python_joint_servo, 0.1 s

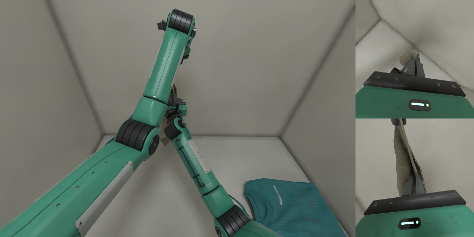R joints 35 -10 -29 83 -53 -32 54, 802 24 1290, 98 8 16, 8 -100 -1, 7. L joints 77 -20 -9 57 162 110 -138, 798 31 1422, 49 19 -85, 48 -88 7, 3. Torso joints 860. Base. Head 0 38. Camera 144 0 1664, 79 0 -62, 0 -100 0
right.servo_j([0.602, -0.166, -0.499, 1.448, -0.920, -0.564, 0.936])
right.gripper.move(0.007)
left.servo_j([1.348, -0.350, -0.158, 0.994, 2.825, 1.924, -2.406])
left.gripper.move(0.003)
torso.move(0.860)
base.move(0.000, 0.000, 0.000)
head.move(-0.001, 0.659)

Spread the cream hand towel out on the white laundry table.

right.servo_j([0.604, -0.169, -0.494, 1.434, -0.931, -0.554, 0.947])
right.gripper.move(0.009)
left.servo_j([1.348, -0.350, -0.159, 0.994, 2.825, 1.925, -2.407])
left.gripper.move(0.000)
head.move(-0.001, 0.661)
